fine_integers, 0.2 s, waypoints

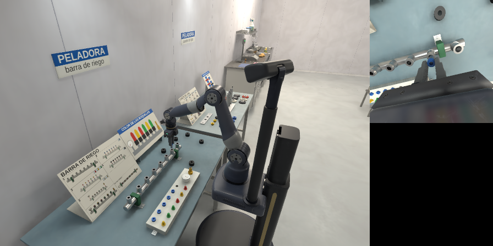R 518 -18 151, 1 0 -100, 0 -100 0, 20. Base. Camera -69 985 925, 38 -80 -47, -90 -43 -1
51770,-1792,15096,-31392,-25,-106,2004,0,0,0

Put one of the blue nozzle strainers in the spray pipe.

51776,-1677,14831,-31394,-16,-120,1412,3,0,0
